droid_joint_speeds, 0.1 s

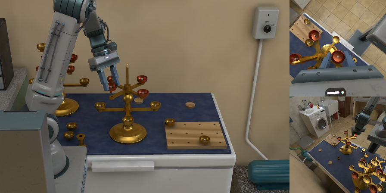R joints 67 19 53 117 -37 71 -39, 378 -212 270, -30 -27 -91, -69 72 1, 43. Torso joints 606. Base. Camera -1047 -278 1019, 87 -4 -49, -4 -100 1

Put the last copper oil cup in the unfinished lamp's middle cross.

[-0.07, 0.09, -0.07, 0.10, -0.11, -0.13, 0.14, 0.70, 0.000, 0.000, 0.000, 0.00]
